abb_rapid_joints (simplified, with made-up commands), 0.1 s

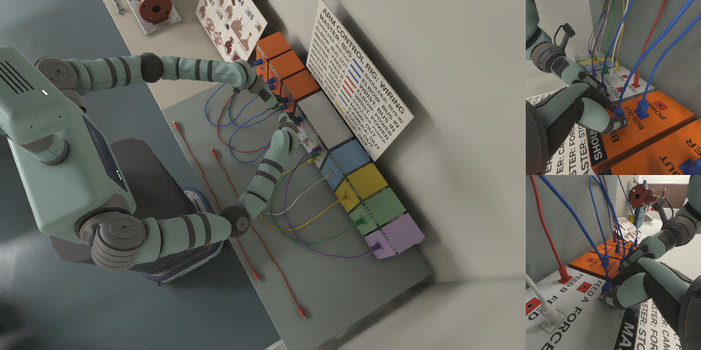R joints 53 21 -42 59 79 -41 -78, 647 -39 960, 75 4 -66, -8 100 -4, 3, tips 16 28 104, 14 51 105, 6 37 53. L joints 51 22 -40 63 73 -42 -71, 642 52 960, 75 0 -66, 3 100 3, 3, tips 16 -29 104, 13 -51 105, 6 -38 53. Torso joints 347. Base. Camera 260 -483 2058, 16 28 -95, 88 -48 1
T_ROB_R: MoveAbsJ [53.5,20.7,-41.6,59.0,79.2,-41.1,-78.0], v10, fine, tool0;
T_ROB_R: g_MoveTo 3.1;
T_ROB_R: Set_thumb [16.4,28.3,103.6];
T_ROB_R: Set_index [13.6,50.8,105.0];
T_ROB_R: Set_middle [5.7,37.3,52.5];
T_ROB_L: MoveAbsJ [51.2,22.1,-40.2,63.1,73.4,-41.7,-71.4], v10, fine, tool0;
T_ROB_L: g_MoveTo 3.3;
T_ROB_L: Set_thumb [15.5,-28.6,104.0];
T_ROB_L: Set_index [13.3,-51.0,105.3];
T_ROB_L: Set_middle [5.5,-37.9,52.7];
Set_torso [346.6];
Set_base [0.0,0.0,0.0];

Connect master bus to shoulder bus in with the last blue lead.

T_ROB_R: MoveAbsJ [51.8,21.1,-41.3,61.8,75.4,-39.1,-72.9], v150, fine, tool0;
T_ROB_R: g_MoveTo 0.0;
T_ROB_R: Set_thumb [17.0,58.5,88.1];
T_ROB_R: Set_index [19.6,19.9,87.2];
T_ROB_R: Set_middle [5.7,37.3,52.4];
T_ROB_L: MoveAbsJ [49.1,22.2,-39.4,65.6,69.6,-39.5,-67.2], v100, fine, tool0;
T_ROB_L: g_MoveTo 0.0;
T_ROB_L: Set_thumb [16.7,-60.1,87.3];
T_ROB_L: Set_index [19.9,-19.2,87.4];
T_ROB_L: Set_middle [5.5,-37.9,52.6];
